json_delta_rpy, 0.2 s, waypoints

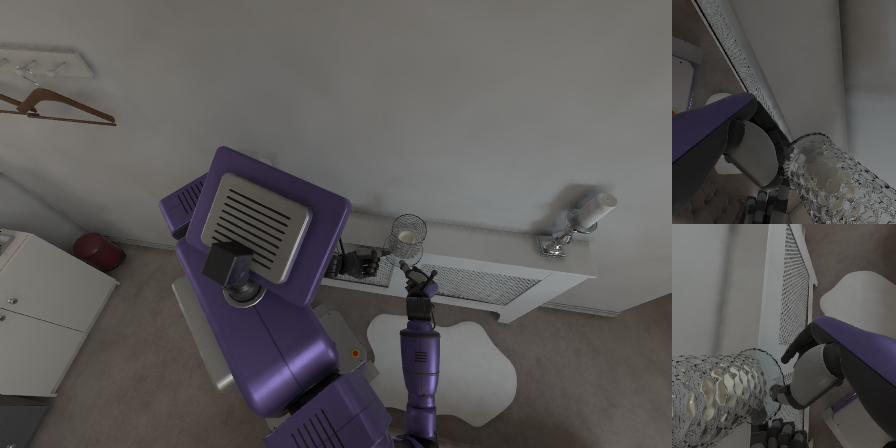R 653 -33 -6, 22 88 -42, 56 -47 -68, 37, tips 23 39 217, 27 127 219, 11 77 130, -17 70 115, -38 69 104. L 613 81 -11, 90 -42 -11, -5 -36 93, 0, tips 37 -77 140, 30 -84 218, 11 -76 130, -17 -70 116, -39 -68 105. Camera 97 -344 1336, 26 45 -85, 82 -57 -5

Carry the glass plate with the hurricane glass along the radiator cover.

{"right": {"position": {"x": -1.6, "y": -2.1, "z": -0.6}, "rotation": {"roll": -0.1, "pitch": -0.2, "yaw": 0.2}, "thumb": {"thumb_x": -3.0, "thumb_y": 0.0, "thumb_z": 0.0}, "index": {"index_x": 0.0, "index_y": -0.2, "index_z": -0.3}, "middle": {"middle_x": -0.1, "middle_y": 0.0, "middle_z": 0.1}, "little": {"little_x": 0.4, "little_y": 0.0, "little_z": 0.1}}, "left": {"position": {"x": -0.2, "y": 0.0, "z": 0.4}, "rotation": {"roll": 0.0, "pitch": -0.2, "yaw": 0.0}, "thumb": {"thumb_x": -0.5, "thumb_y": -0.7, "thumb_z": 0.1}, "index": {"index_x": 0.1, "index_y": 0.3, "index_z": -0.1}, "middle": {"middle_x": 0.0, "middle_y": 0.1, "middle_z": -0.6}, "little": {"little_x": 0.3, "little_y": 0.0, "little_z": -0.5}}}
